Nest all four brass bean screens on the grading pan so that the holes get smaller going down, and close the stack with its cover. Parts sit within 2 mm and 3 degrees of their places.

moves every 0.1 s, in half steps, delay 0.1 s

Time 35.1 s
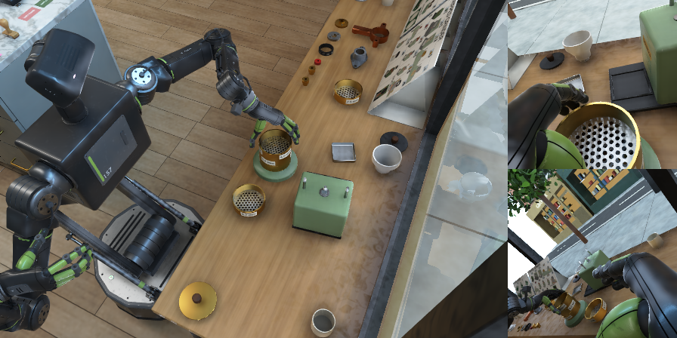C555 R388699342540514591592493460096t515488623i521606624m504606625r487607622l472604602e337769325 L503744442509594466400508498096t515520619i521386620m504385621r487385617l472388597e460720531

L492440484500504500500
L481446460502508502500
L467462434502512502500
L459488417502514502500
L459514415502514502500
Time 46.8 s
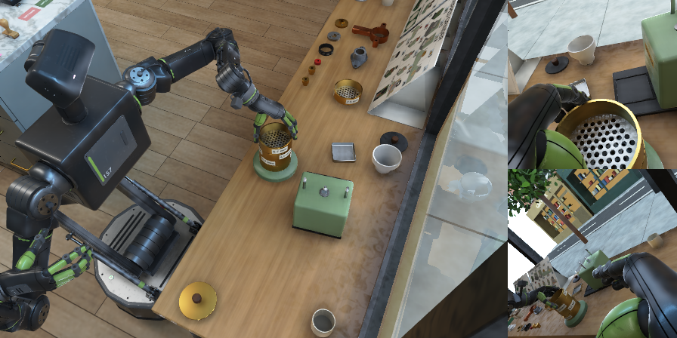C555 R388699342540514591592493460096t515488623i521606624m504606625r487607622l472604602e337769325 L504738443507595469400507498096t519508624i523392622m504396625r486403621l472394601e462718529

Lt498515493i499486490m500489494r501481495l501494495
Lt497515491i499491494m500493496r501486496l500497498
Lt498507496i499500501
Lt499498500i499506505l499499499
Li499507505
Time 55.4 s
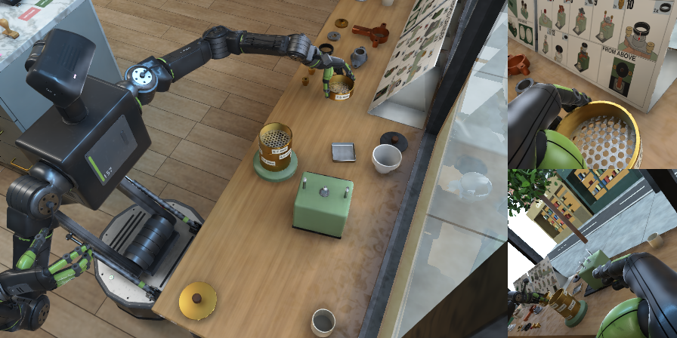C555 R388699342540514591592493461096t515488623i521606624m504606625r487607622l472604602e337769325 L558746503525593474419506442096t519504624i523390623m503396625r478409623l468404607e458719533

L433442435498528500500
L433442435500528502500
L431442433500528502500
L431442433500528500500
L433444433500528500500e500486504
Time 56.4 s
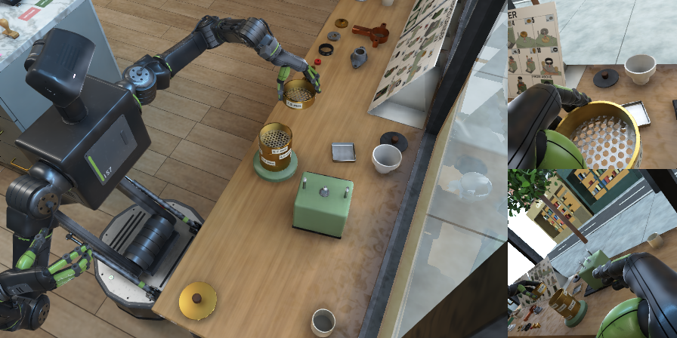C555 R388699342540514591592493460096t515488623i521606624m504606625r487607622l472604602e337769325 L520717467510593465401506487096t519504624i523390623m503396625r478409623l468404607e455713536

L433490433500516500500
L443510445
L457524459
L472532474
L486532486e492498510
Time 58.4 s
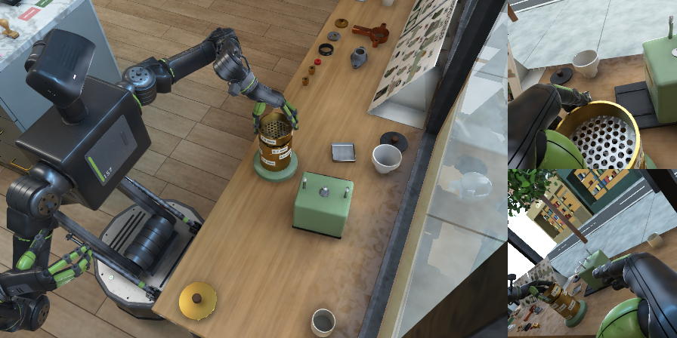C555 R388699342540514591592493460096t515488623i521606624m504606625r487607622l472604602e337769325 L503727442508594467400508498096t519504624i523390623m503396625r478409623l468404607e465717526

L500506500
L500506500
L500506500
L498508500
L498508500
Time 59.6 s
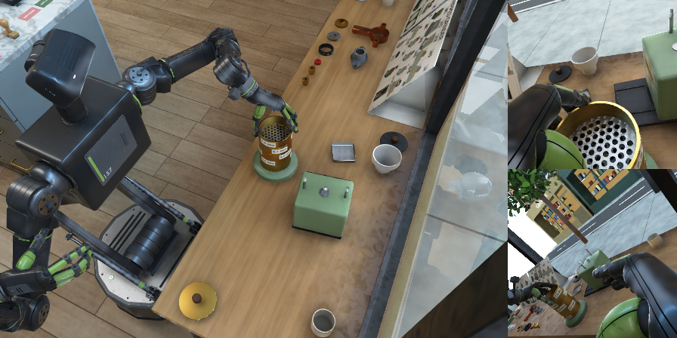C555 R388699342540514591592493460096t515488623i521606624m504606625r487607622l472604602e337769325 L503730442509594467400509498096t519506624i523390622m503396625r478408623l466404607e464717527

Lt499510498i499490493m500489496r501486498l502488493
Lt497517493i498489490m501487493r504481495l504487492
Lt497512494i498493493m501493496r503486496
Li499501500m501499499r506492497l503495496
Li500506505r504495498l502498498
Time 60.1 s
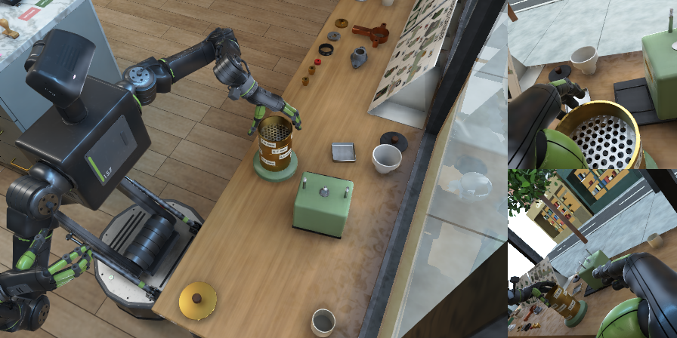C555 R388699342540514591592493460096t515488623i521606624m504606625r487607622l472604602e337769325 L503730442509594467400508498096t516523618i521379614m504384620r482390619l469390598e463717527

Lt499499500i500507505r504496498l502498499
Lt499499500
Li500502501r502499499
L500490500t500499500r501500500
L500476500
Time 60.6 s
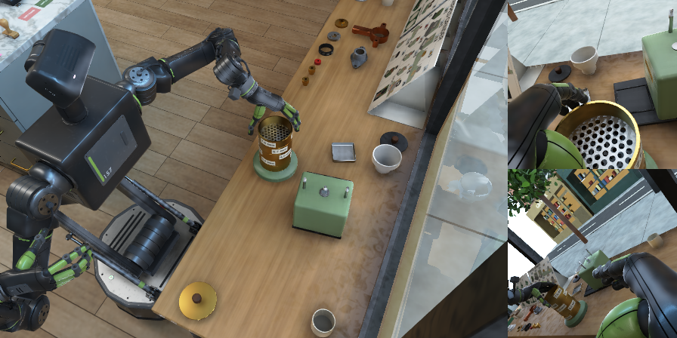C555 R388699342540514591592493460096t515488623i521606624m504606625r487607622l472604602e337769325 L503730442508594467400508498096t515521619i521386619m504385621r487385617l471388597e463717527

L498458496
L494442488
L486434470502502500500
L475436444502508500500
Re500500500 L465444424500512500500e545462423
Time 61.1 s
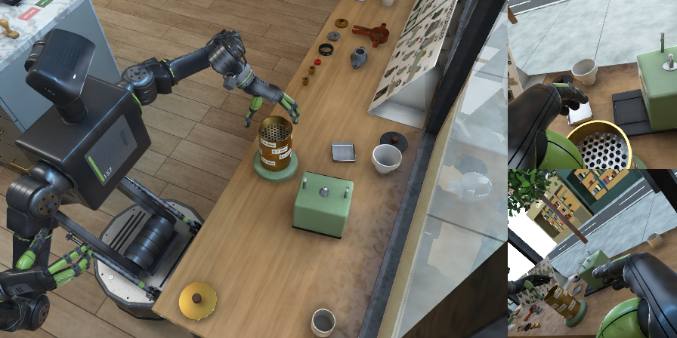C555 R388699342540514591592493460096t515488623i521606624m504606625r487607622l472604602e337769325 L501716437508594467400508499096t515520618i521386619m504385621r487385617l471388597e469715520

L459454413500514500500e533444434
L457464411500514500500e525440436
L457470409500516502500e519442432
L457478407500518502500e517454426
L457484407500518500500e515468420
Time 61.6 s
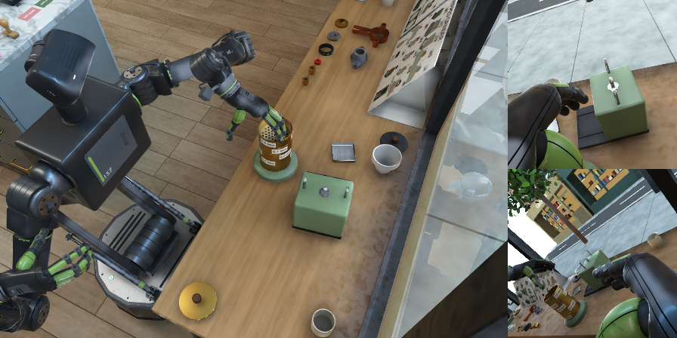C555 R388699342540514591592493460096t515488623i521606624m504606625r487607622l472604602e337769325 L490706413503594467401508513096t515520618i521386619m504385621r487385617l471388597e478701500

L455490407500520500500e511476416
L455496407500520500500
L455500407500520500500
L457506407500520500500
L457512407500522502500
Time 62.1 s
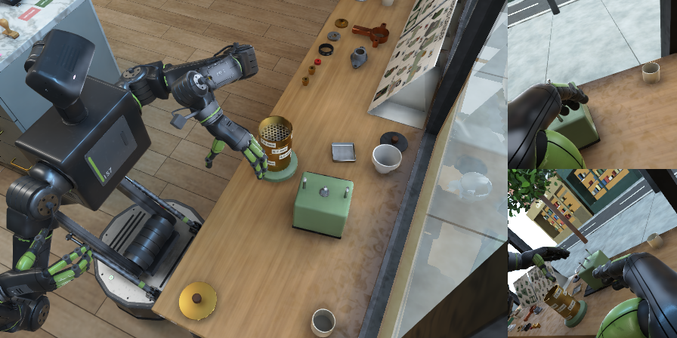C555 R388699342540514591592493460096t515488623i521606624m504606625r487607622l472604602e337769325 L477704387497595468405507531096t515520618i521386619m504385621r487385617l471388597e481694477

L457518409498522502500
L457524411498520500500
L457532413500518500500e487508430
L459540415500518500500e485512434
L461544417498518500500e485522438
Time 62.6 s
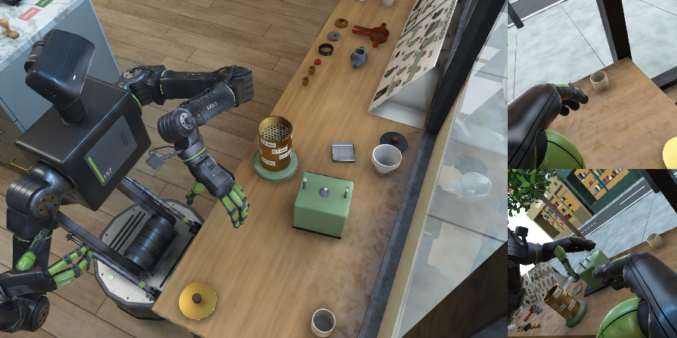C555 R388699342540514591592493460096t515488623i521606624m504606625r487607622l472604602e337769325 L465712362490595471413506549096t515520618i521386619m504385621r487385617l471388597e479696456

L463552421498518500500e483528440
L465560428500518500500e483534446
L469570434500516500500e483536452
L471576440498514500500
L477580450498510500500
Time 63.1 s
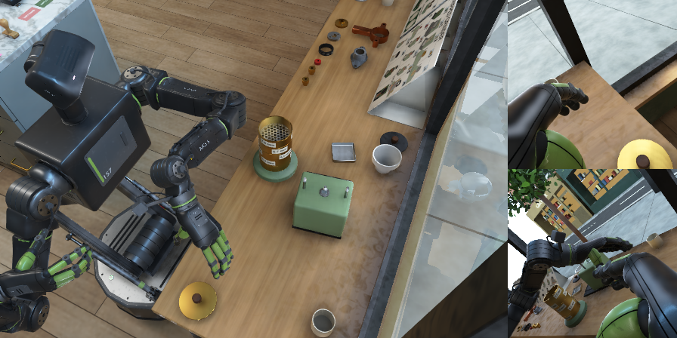C555 R388699342540514591592493460096t515488623i521606624m504606625r487607622l472604602e337769325 L455728341485595473422505563096t515520618i521386619m504385621r487385617l471388597e474703439

L483582462498506500500
L486578472498504500500e490532482
L490568484e494506492
L494554492e496490494
L498542498e498496496
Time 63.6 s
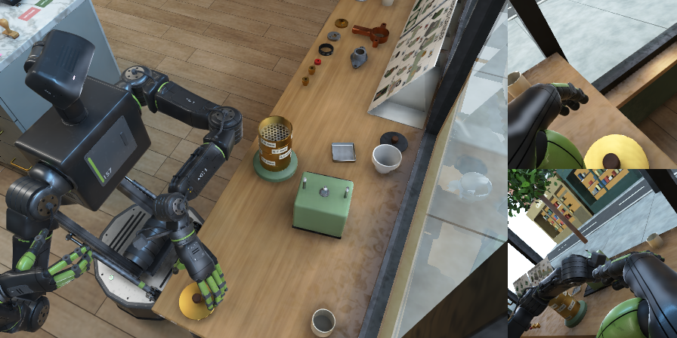C555 R388699342540514591592493460096t515488623i521606624m504606625r487607622l472604602e337769325 L451749332483595473426506567096t515520618i521386619m504385621r487385617l471388597e471712433

L500526500e498502498
L500512502
hold
hold
hold
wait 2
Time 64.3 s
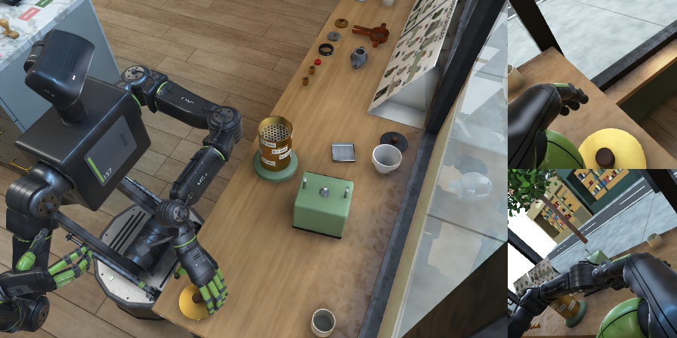C555 R388699342540514591592493460096t515488623i521606624m504606625r487607622l472604602e337769325 L451755332483595473426506567096t515520618i521386619m504385621r487385617l471388597e470711433

L500496506
hold
hold
L500498502
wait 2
Lt500499500i500501501m500501500r500501500
Lt500497502i501504503m501503502r500522503l501508505
Lt500493504i502506504m502506503r501559489l503537510
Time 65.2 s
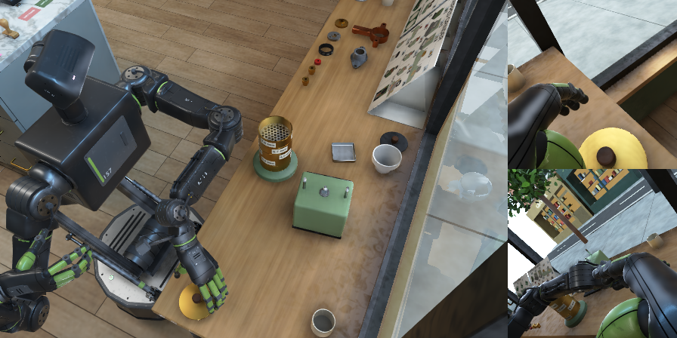C555 R388699342540514591592493460096t515488623i521606624m504606625r487607622l472604602e337769325 L451754332483595473426506567096t515520618i521386619m504385621r487386617l471388597e471711433

Lt500493504i502507504m502507504r502568465l507566491
Lt500494503r502550449l507563462
Lr501519460l502535456
Lt500499501r501503481l502508469
Ll501500492
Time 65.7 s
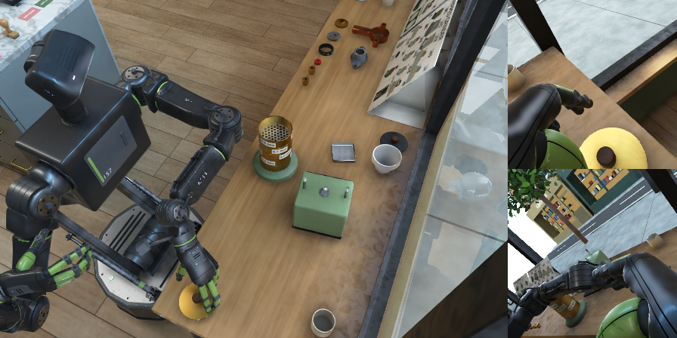C555 R388699342540514591592493460096t515488623i521606624m504606625r487607622l472604602e337769325 L451754332483595473426506567096t515512623i523394624m506393625r489460573l477462571e471711433

Lr501500498l501500498
Lt500495501i500508501m500507500l501500498
L500504502t500486501i500514501m500513500r500500499
L500512502t500486501i501514500m500513500
L500516502t500489501i501511500m500513501
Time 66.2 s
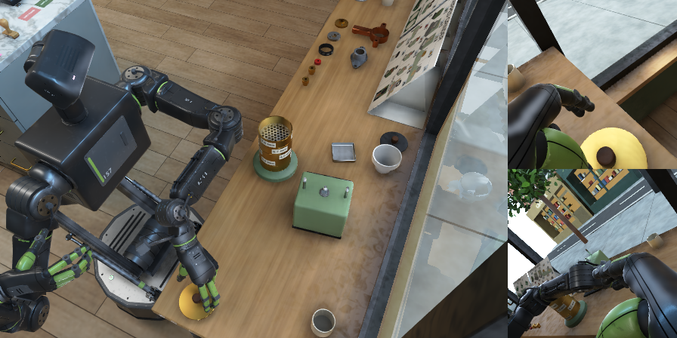C555 R388699342540514591592493460096t515488623i521606624m504606625r487607622l472604602e337769325 L451755332483595473426506567093t515508624i523402626m506399625r490460567l479461560e471712433

L500514502i500512500m500513500
L500514502t500498499i500513500m500512500
L500514502t500499498i500511500m500512500
L500514502t500493499i500505500m500505500
L500514502t500490500i500502500m500505500
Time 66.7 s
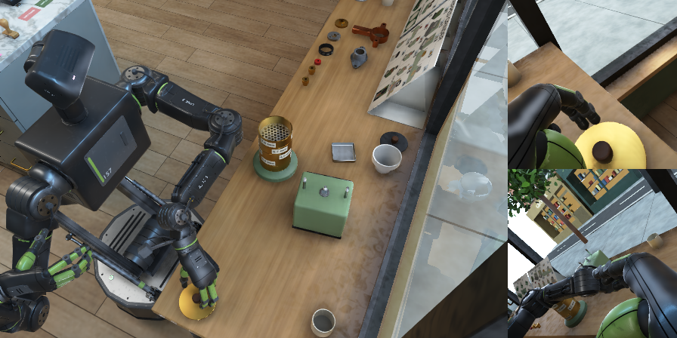C555 R388699342540514591592493460096t515488623i521606624m504606625r487607622l472604602e337769325 L451759332483595473426506567061t515496625i524422625m506419625r490460566l479461560e471715433

L500514502t500489500
L500514502t500497500i500503500m500504500
L500514502t501485498i499509499m500509498r500500498l500500498
L500512502t500497500i500502500m500501500r500500499l500500499
L500506502i500497500m500497500r500499500
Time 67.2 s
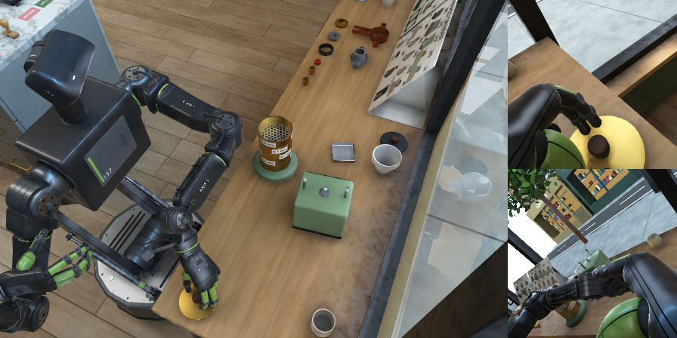C555 R388699342540514591592493460096t515488623i521606624m504606625r487607622l472604602e337769325 L451764332483595473426506567043t515484624i524426625m506426625r490460566l479461560e471717433

Lr500500501l500500501
Lt500503500
Lt500503500
Lt500494500i500506500m500505500
Lt500488500i500511500m500511500
Li500511500m500511500
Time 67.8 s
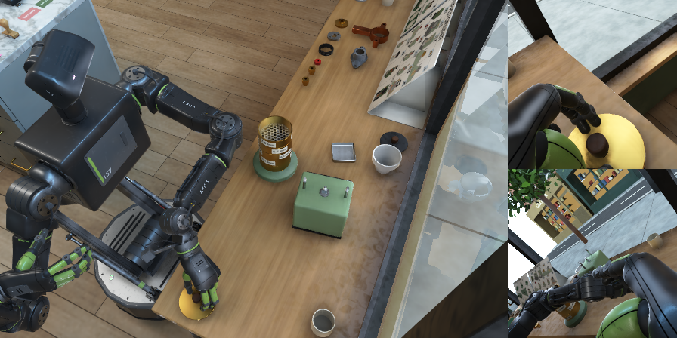C555 R388699342540514591592493460096t515488623i521606624m504606625r487607622l472604602e337769325 L451765332483595473426506567042t515482624i524425625m506424625r490460566l479461560e470718433

Lt500489500i500511500m500512500
Lt500493498i500504499m500503499l500500499
Lt502478492i499509497m500508496r500500497l500499498
Lt504464482i497516493m499513492l501500497
Lt504468485r500500497l501499497
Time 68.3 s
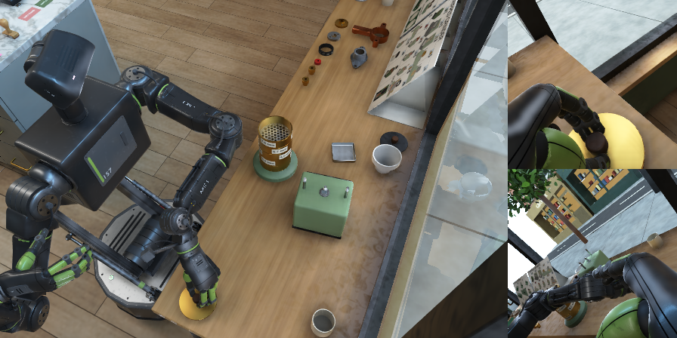C555 R388699342540514591592493460096t515488623i521606624m504606625r487607622l472604602e337769325 L451765332483595473426506567018t515469624i524436625m506436624r490460565l478461559e470718433

Lt503475490i498515495m500513495r500500497
Li498516495r500500497l501499498
L498494502r500500497l500500498
L498478502m500512496r500500497l500500498
L500458504t503477491i497515495m499511496l500500498e500470496
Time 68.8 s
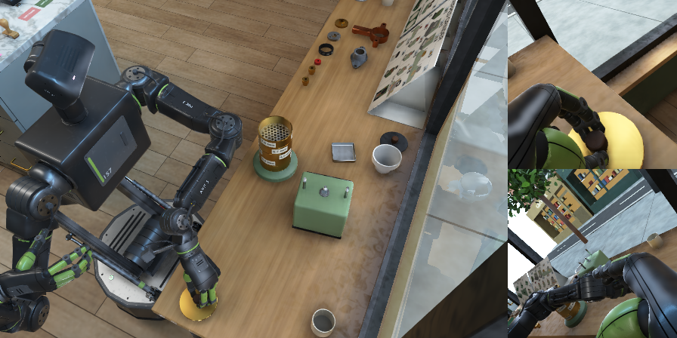C555 R388699342540514591592493460096t515488623i521606624m504606625r487607622l472604602e337769325 L451765332483595473426506567015t515467623i524436625m506437624r490460561l479460555e470718433

L502434508500498500500t503478492i497514495m499510496r500499497l500499498
L504416516500494502500t503478491l500499498
L506404528500492502500t503475490i498515495m500511495l500499498
L511400538500488500500t503473488i498516494m500512494r499499499e508444520
L515402550500486500500t503471487i497517493m500513494l500499499e510438530
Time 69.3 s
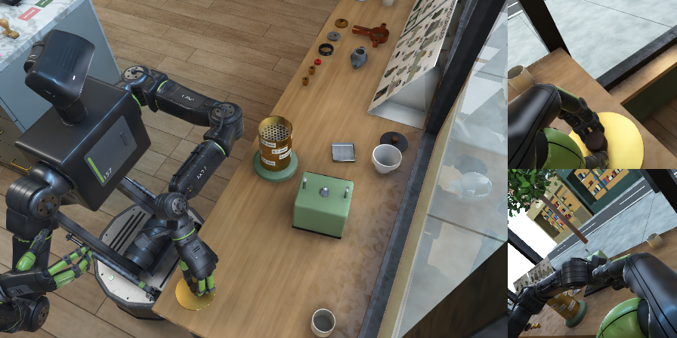C555 R388699342540514591592493460096t515488623i521606624m504606625r487607622l472604602e337769325 L452747335484595473423505564015t515467623i524436625m505437624r490459557l478459552e472708435

L517406558500486500500r499499499
L521410564500484500500i497517494r500498499
L523416570502484500500t504471487
L527422576502482500500
L531428580500482500500e509460558
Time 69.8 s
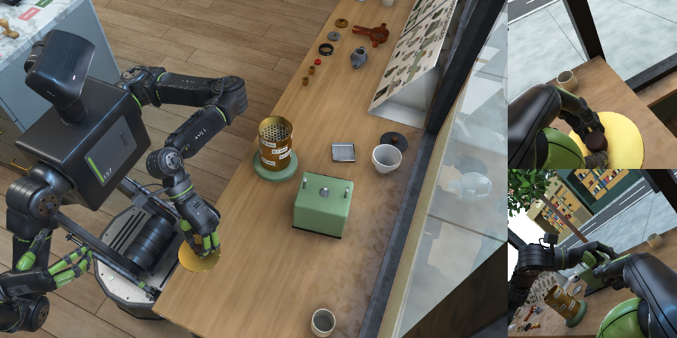C555 R388699342540514591592493460096t515488623i521606624m504606625r487607622l472604602e337769325 L457722351488595471415505552015t515467623i524436625m506438624r490457556l478458551e475693446

L533436586500482500500e509462566
L535442590500480500500t503472488m500512495e507468568
L537450593502480502500e505476570
L539456595502480502500t503473489
L541462599500480500500
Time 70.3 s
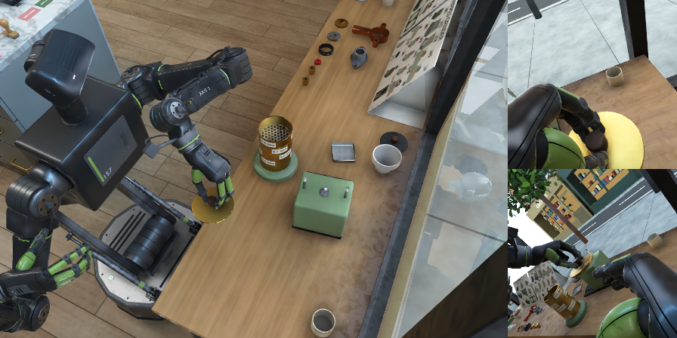C555 R388699342540514591592493460096t515488623i521606624m504606625r487607622l472604602e337769325 L466706374493595469407505535015t515467623i524437625m506438624r490457556l478458551e477685464

L543470601500480500500t503474489i497516494m500511495
L543476601502480500500
L545482601502482500500
L545490601502482500500t504475489e491510586
L547496601500482500500e485514588
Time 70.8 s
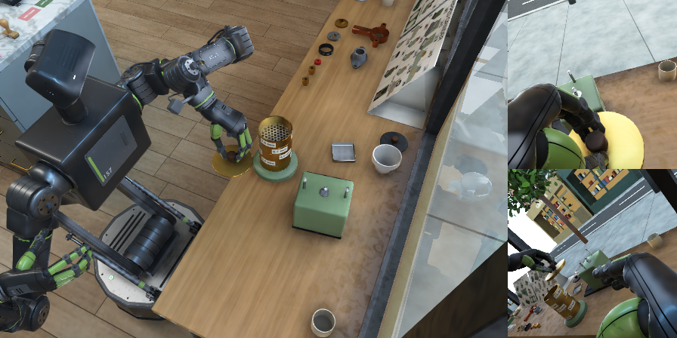C555 R388699342540514591592493460096t515488623i521606624m504606625r487607622l472604602e337769325 L478698400499595468402505518015t515467624i524437625m506438624r490457556l478458551e478685486

L547500601500484500500
L545506601502486500500
L547514599502486500500t503474489
L547522597500486500500
L545528591500490500500
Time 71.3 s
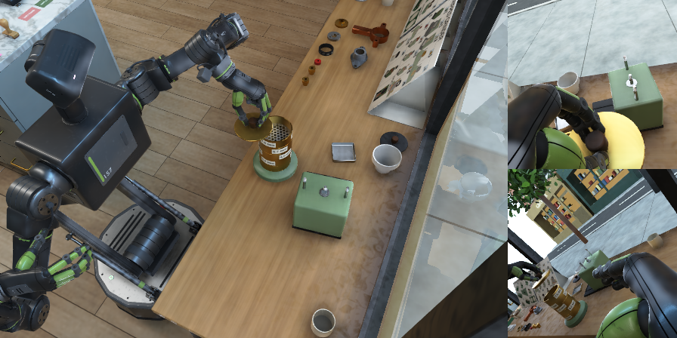C555 R388699342540514591592493460096t515488623i521606624m504606625r487607622l472604602e337769325 L491700427504595469400505503015t516467623i524437625m506438624r490457556l478458551e472692510

L539532583500494500500
L533536568
L527538554502498500500
L518536534
L510532518t503473489i496517494
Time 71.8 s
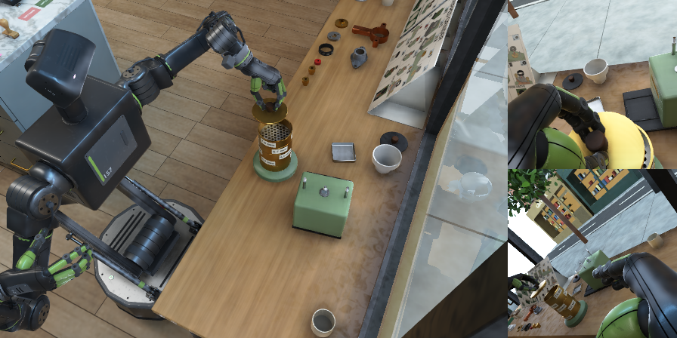C555 R388699342540514591592493460096t515488623i521606624m504606625r487607622l472604602e337769325 L501709448506595469400505497015t516467623i525437625m506438624r490457556l478458551e462703528

L504522506
L502514502
L500508500
hold
hold
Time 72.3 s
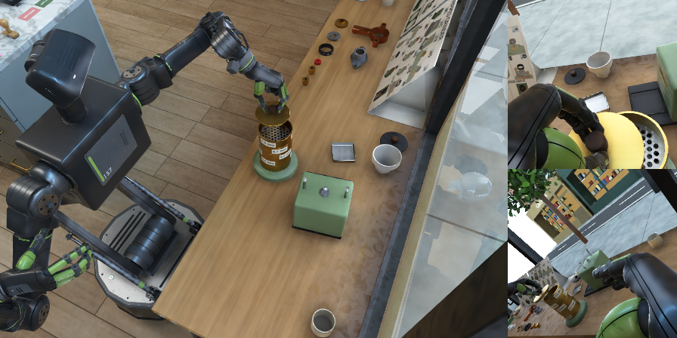C555 R388699342540514591592493460096t515488623i521606624m504606625r487607622l472604602e337769325 L502715451506595469400505497015t515467623i523436625m506438624r490457556l478458551e459705532

hold
hold
hold
L500500498
L500500496
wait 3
L504498488
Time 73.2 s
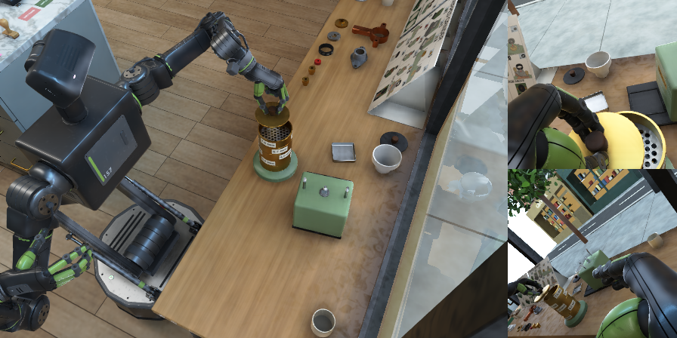C555 R388699342540514591592493460096t515488623i521606624m504606625r487607622l472604602e337769325 L502716450506595469400505497015t515467624i523436625m506438624r490457556l478458551e460705531

L506500474502500498500e516492484
L508504468e520490476
L508504468502500498500e520492476
L504510478
L502514488
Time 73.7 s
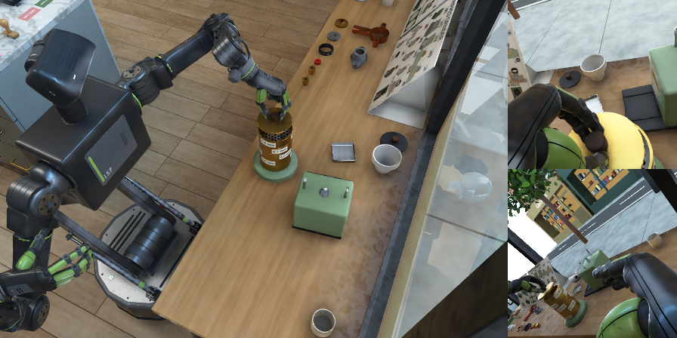C555 R388699342540514591592493460096t515488623i521606624m504606625r487607622l472604602e337769325 L504716444506595471400506497015t515467624i523436625m506438624r490457556l478458551e464704527

L500514496
L500510500
L500506502
L500506500
L500506500
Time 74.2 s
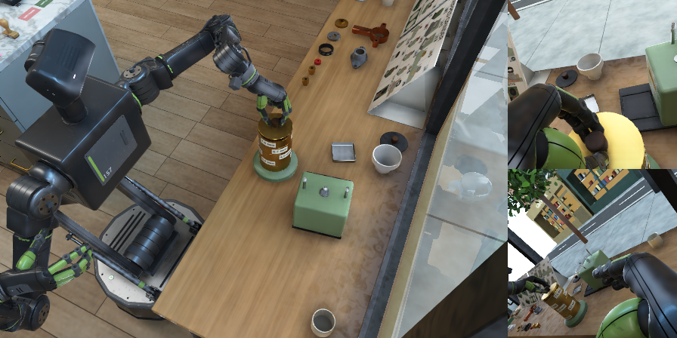C555 R388699342540514591592493460096t515488623i521606624m504606625r487607622l472604602e337769325 L504720443507595471400506497015t515467624i523436625m506438624r490457556l478458551e464705526

L500508500
L500508500t502473489i498518493m500510496
L500508500
hold
hold
